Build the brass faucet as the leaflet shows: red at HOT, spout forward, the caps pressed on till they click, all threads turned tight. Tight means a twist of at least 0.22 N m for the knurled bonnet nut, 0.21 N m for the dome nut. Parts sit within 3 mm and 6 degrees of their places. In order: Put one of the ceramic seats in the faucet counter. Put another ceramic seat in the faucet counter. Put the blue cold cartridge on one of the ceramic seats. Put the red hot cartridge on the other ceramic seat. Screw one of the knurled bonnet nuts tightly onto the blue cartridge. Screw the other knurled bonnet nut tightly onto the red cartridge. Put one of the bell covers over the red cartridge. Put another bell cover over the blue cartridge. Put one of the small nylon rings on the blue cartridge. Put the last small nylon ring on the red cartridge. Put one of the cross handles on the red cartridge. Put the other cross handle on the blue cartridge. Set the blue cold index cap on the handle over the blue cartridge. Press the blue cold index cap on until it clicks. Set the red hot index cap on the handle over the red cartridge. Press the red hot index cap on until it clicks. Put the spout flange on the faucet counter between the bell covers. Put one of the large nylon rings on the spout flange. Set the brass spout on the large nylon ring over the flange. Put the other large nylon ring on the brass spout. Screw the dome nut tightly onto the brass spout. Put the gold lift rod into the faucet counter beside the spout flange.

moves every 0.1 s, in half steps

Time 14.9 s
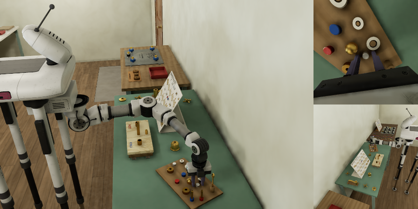C527 R539747509500600500599500511035e481670576

R500500500500502500500
R500500500500502500473
hold
hold
hold
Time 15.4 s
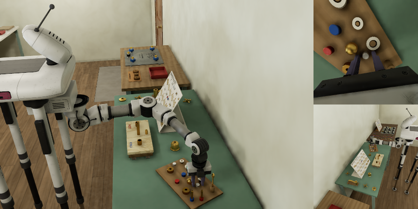C527 R539747509500600500599500510035e481670576

hold
hold
hold
hold
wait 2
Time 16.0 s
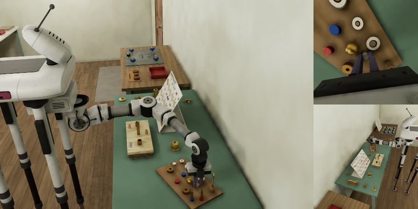C527 R539747509500600500599500510018e481670576

R497474502500506500500
R491448509500514500500
R475436527500524500500
R458444544501532502500
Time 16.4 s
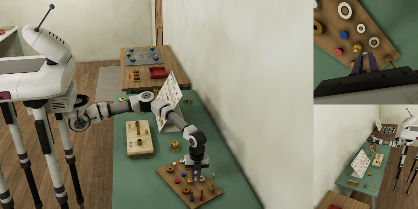C527 R536737513501600500600499497018e479665580

R445460558501536502500
R438476565501536502500
R435486568501536502500
R433490569500536503500
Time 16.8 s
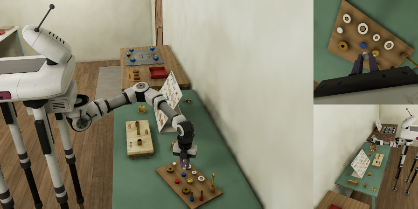C527 R523732527501600500596500471018e472659597

R435494570500538503500
R435494570501538502500
R433494569501536502500
R433494569500536503500
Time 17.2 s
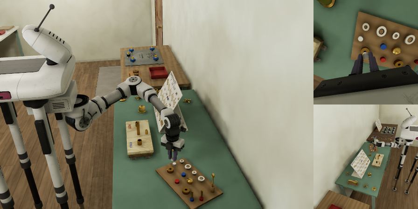C527 R510730540501600500586500449018e461656614

R433492569500536503500
R433492569500538500500
R433494569500538500500
R433492569501536502500
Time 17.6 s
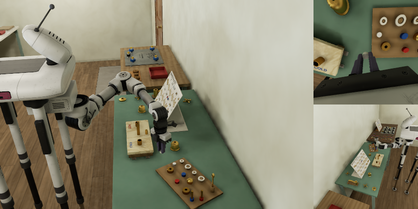C527 R494728557501600500566499425018e446655629

R435492570501536502500
R436492569500536503500
R435494568500536503500
R433494569501536502500
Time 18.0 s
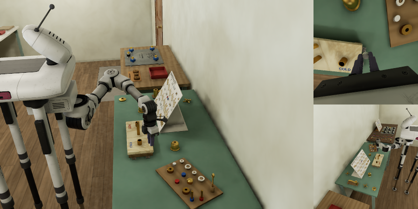C527 R482727570500600500546500411018e426654640

R433492569501538502500
R435492568501536502500
R440494561501532502500
R449500553500528503500
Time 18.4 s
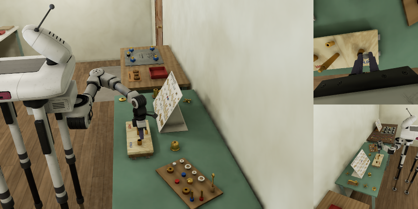C527 R467725585500600500519500402018e404655646

R468510535498520501500
R483516517500512500500
R493512507
hold
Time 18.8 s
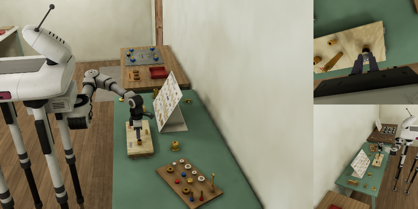C527 R463728589500600500511500401018e396657647

hold
hold
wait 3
R503502498
R508504497
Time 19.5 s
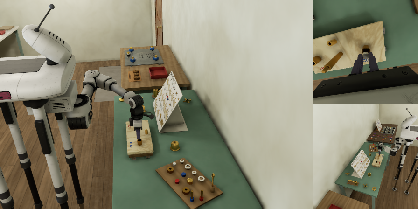C527 R464728589500600500511500401018e396657647

R508512497
R504518499
R502516499
R500512500
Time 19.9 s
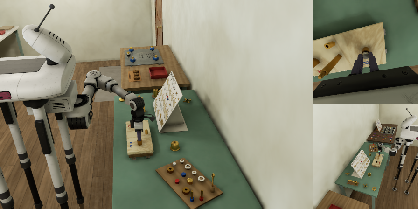C527 R465731588500600500511500401018e398659647

R500510500
R500510500
hold
hold
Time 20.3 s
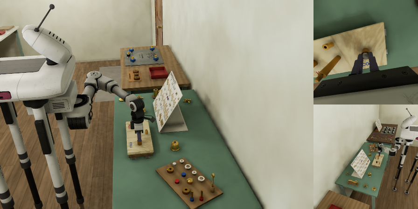C527 R465733588500600500511500401018e398660648

hold
R500500500500502500514
hold
R500500500500500500500
hold
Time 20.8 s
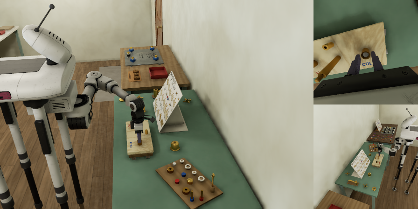C527 R465733588500600500511500401032e398660648

hold
hold
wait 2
R511476492500500500503
R525458480
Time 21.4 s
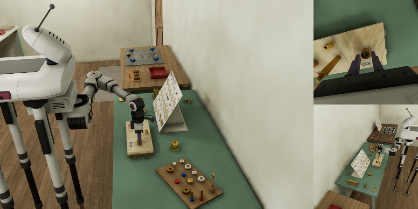C527 R465731588500600500511500401032e399659647

R552468459
R575492443
R588508433
R587514432
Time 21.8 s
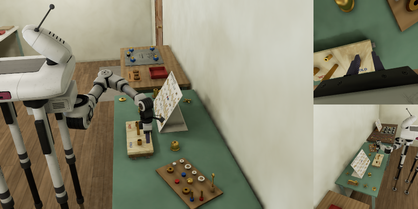C527 R480727577500600500511500401035e420657643

R587514432
R587514432499500498500
R587514432
R583514434
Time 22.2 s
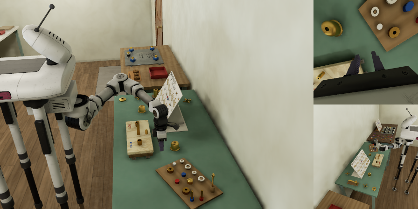C527 R498731562499600500511500401035e443660632

R578514440
R566516448
R545520466
R523522484
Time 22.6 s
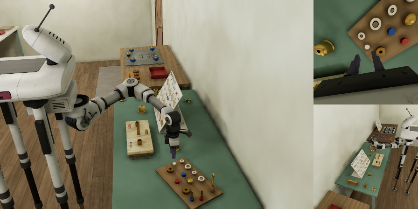C527 R511733552499600500511500401035e456663621

R508514494
hold
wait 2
R501500502
hold
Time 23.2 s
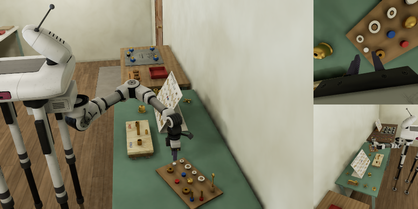C527 R513736551500600500511500401035e457664620

hold
hold
R500520500
R502538499
R502544499
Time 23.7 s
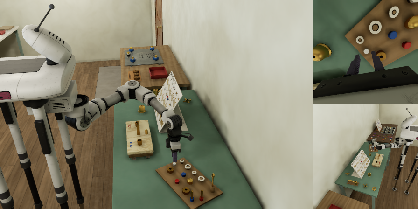C527 R513740550500600500511500401035e458666620

R502538499
R502528499
R499520498
R500510500
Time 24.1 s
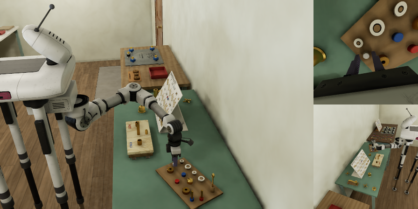C527 R513746550500600500511500401035e459669620

R500504500
hold
R500500500500500500474
hold
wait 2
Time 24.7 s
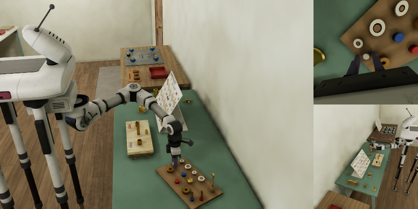C527 R513747550500600500511500401035e459670620

hold
hold
hold
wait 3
R498470504
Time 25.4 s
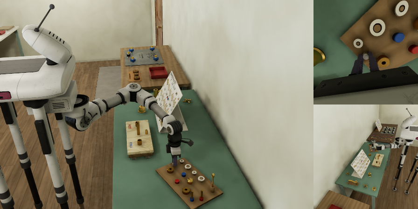C527 R513747550500600500511500401018e459670620

R494442516
R485432545500498500500
R476442573
R470460592498498501500
